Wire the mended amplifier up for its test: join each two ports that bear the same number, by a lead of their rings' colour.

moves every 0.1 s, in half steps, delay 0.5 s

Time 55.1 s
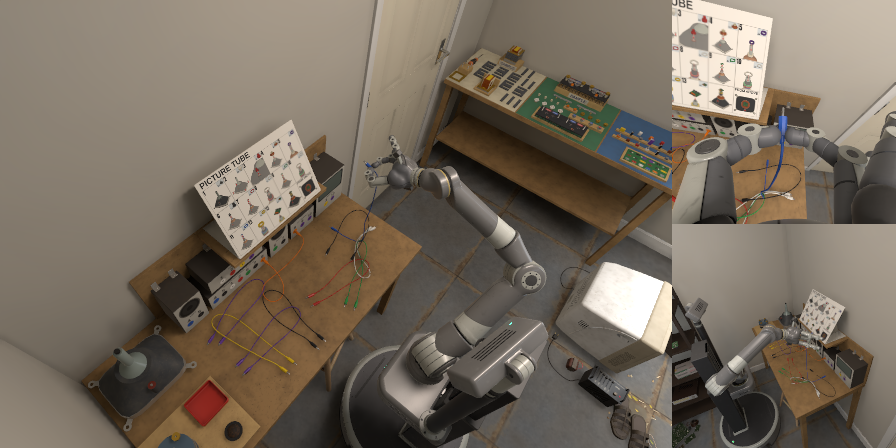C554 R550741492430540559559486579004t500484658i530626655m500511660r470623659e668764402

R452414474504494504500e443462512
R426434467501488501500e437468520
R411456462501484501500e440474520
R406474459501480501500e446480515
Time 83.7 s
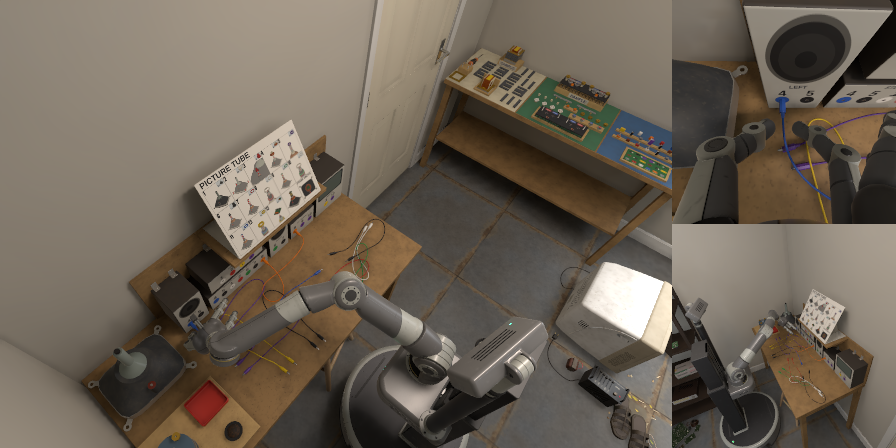C554 R406842380450574546568500573022t500476676i530625657m500521678r470625656e528774389

Rt500490504m500510503
Rt500468507m500532506
Rt500446504m500554503
Rt500446498m500556497
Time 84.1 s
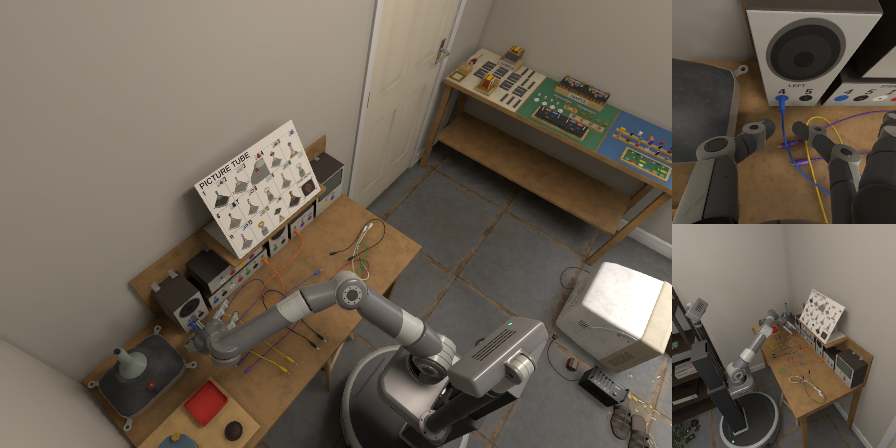C554 R406841379451574546568500573022t500476676i530625657m500521678r470624657e529773389

Rt500457493m500539494
hold
hold
Rm500502499
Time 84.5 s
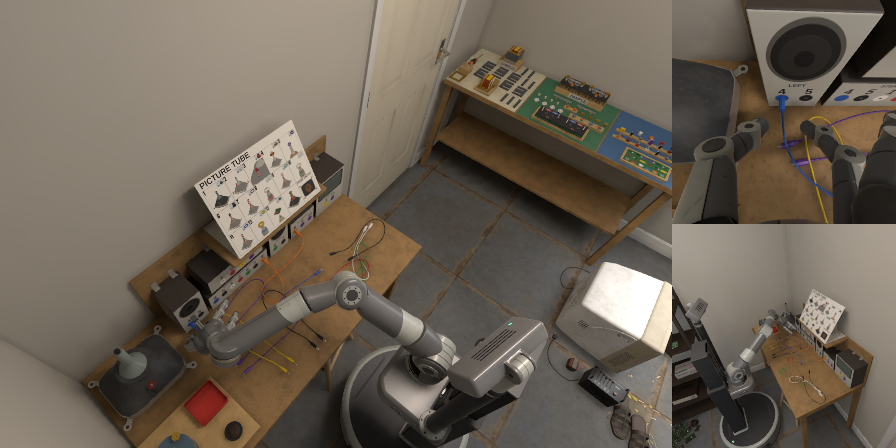C554 R406841379451574546568500573059t500459681i530625657m500542683r470624657e529773389

Rt500502499m500502498
Rt500502499m500493501
Rt500523507m500477507
Rt500535509m500477506
